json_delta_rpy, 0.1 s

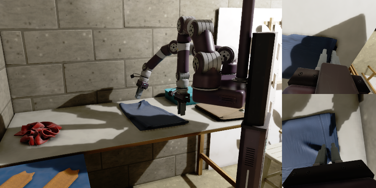R 657 -149 866, 23 28 -93, 79 -61 1, 18. L 251 3 864, 0 0 -100, -84 55 0, 18. Base. Camera -250 1231 1342, 52 -81 -27, -85 -53 -2

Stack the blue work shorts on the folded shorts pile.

{"right": {"position": {"x": -14.6, "y": 3.7, "z": 4.2}, "rotation": {"roll": -0.9, "pitch": 0.7, "yaw": 0.0}, "grip": 0.25}, "left": {"position": {"x": 15.9, "y": 8.5, "z": 3.9}, "grip": 0.25}}
